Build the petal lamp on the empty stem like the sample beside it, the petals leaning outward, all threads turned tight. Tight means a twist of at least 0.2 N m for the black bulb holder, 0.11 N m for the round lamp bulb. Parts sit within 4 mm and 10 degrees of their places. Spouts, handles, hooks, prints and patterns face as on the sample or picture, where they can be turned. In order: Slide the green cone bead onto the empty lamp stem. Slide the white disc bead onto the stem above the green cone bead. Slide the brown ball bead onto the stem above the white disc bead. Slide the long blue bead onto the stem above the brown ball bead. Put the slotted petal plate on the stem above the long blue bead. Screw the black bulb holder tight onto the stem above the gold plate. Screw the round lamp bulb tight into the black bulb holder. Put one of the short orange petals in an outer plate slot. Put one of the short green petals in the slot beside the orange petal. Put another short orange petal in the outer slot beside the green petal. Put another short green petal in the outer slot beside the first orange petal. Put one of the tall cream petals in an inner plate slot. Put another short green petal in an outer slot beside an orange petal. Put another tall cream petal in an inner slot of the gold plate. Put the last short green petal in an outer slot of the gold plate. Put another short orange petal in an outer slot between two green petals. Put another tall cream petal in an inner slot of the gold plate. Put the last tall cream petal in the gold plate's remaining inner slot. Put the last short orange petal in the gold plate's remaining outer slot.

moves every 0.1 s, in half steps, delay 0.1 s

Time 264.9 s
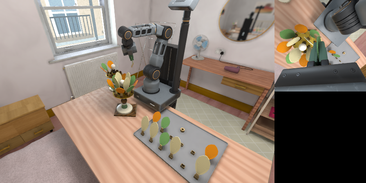C532 R490582495518594529598479506002e554543522

R462508563491536501500
R464510563491534501500
R464514561493534502500
R466516562493536502500
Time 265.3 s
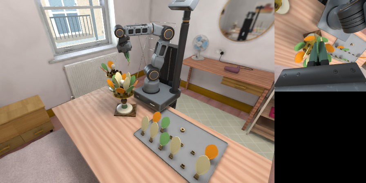C532 R482584508524596516596479481002e554542512

R467518560491536501500
R469520559492536499500
R469522559492536499500
R471522560491536501500
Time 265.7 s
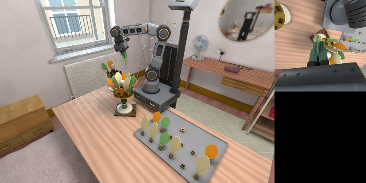C532 R476588521527596502587476456002e546540507

R471524560491536501500
R474526559491536501500
R475528557492536499500
R476526557492536499500
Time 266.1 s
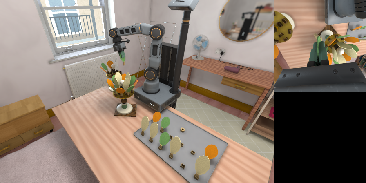C532 R470593534526596488572473436002e535539508

R476528557491536501500
R477528555491536501500
R477530555492536499500
R477530555492536499500
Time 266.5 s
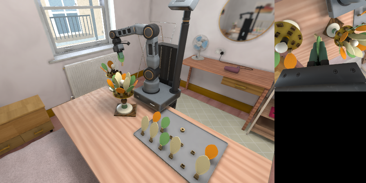C532 R465600547520594474552467421002e525540514

R479530556491536501500
R479528556491536501500
R476528557491536501500
R476528557492538499500
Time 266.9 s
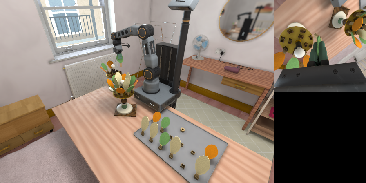C532 R460606559512592463528461412002e516542523

R477528555492538499500
R478528552491534501500
R487518534496520500500
R496506511
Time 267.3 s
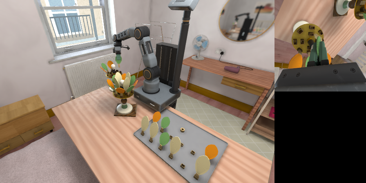C532 R456611570502590456507456411002e511546532

hold
hold
R491512524496516500500
R480524548491532501500
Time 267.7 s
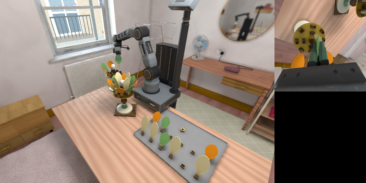C532 R455612572500589455503455411002e510546534

R475530561489536500500
R476528559492536499500
R480528552494534500500
R483528545493528502500
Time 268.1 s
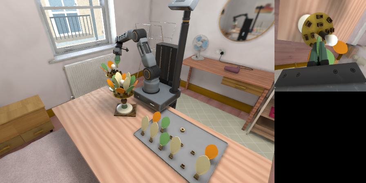C532 R450619584488586450480449416002e506552544

R489526528496518500500
R494522511498508499500
R497514501
R500504500
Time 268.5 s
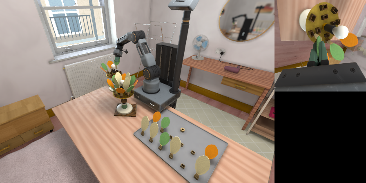C532 R448623588483585449473447420002e504555548

hold
hold
R502508501502500501500
R504516501501500503500
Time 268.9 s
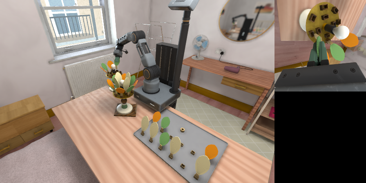C532 R449624588483585450473447419002e504555548

R504518500
R502518501
R500518500
R500516500
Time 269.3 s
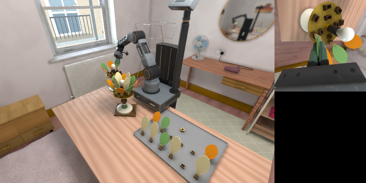C532 R449628589482585450473447419002e504556549

R501518498
R501516498
hold
hold
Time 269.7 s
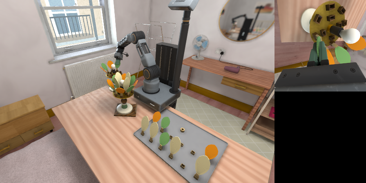C532 R449631589482585450473447419002e504556549

hold
R501500498500500500520
hold
hold
hold
